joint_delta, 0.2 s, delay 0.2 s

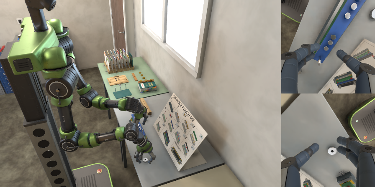R joints 19 -12 119 -9 -67 -167, 422 -358 891, 0 0 -100, -85 52 0, 38, tips 0 -28 145, 12 27 146, -12 27 146. L joints -48 20 87 -41 -95 -115, 482 -109 935, 0 6 -100, 90 44 3, 41, tips 0 27 145, 12 -25 146, -12 -37 147. Torso joints 688. Base. Camera 167 -1119 1935, 25 78 -57, 95 -32 -2

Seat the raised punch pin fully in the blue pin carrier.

R500501499500500500501t500500500i500500500m500500500 L482459531419516505497t500501500i500499500m500510500 B500500500
